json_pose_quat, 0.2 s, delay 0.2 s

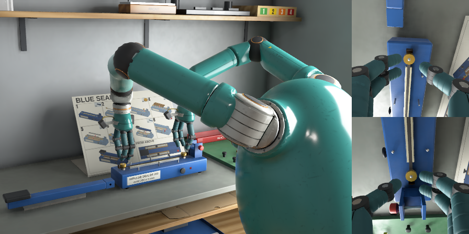R 471 -100 110, 0 0 -100, 95 -31 0, 26, tips 0 -22 146, 12 21 146, -12 21 146. L 552 132 109, -1 0 -100, 95 -31 0, 26, tips 0 22 146, 12 -21 146, -12 -21 146. Base. Camera -426 1056 578, 61 -75 -24, -77 -64 2
{"right": {"position": [0.471, -0.100, 0.110], "rotation": [0.001, 0.809, 0.588, -0.001], "gripper": 0.026, "thumb": [0.000, -0.022, 0.146], "index": [0.012, 0.021, 0.146], "middle": [-0.012, 0.021, 0.146]}, "left": {"position": [0.552, 0.132, 0.109], "rotation": [0.001, -0.810, -0.587, 0.003], "gripper": 0.026, "thumb": [0.000, 0.022, 0.146], "index": [0.012, -0.021, 0.146], "middle": [-0.012, -0.021, 0.146]}, "base": [0.000, 0.000, 0.000]}

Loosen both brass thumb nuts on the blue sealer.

{"right": {"position": [0.470, -0.100, 0.085], "rotation": [0.003, 0.809, 0.588, 0.000], "gripper": 0.021, "thumb": [0.000, -0.019, 0.145], "index": [0.012, 0.018, 0.146], "middle": [-0.012, 0.018, 0.146]}, "left": {"position": [0.551, 0.132, 0.084], "gripper": 0.020, "thumb": [0.000, 0.018, 0.145], "index": [0.012, -0.018, 0.146], "middle": [-0.012, -0.018, 0.146]}}
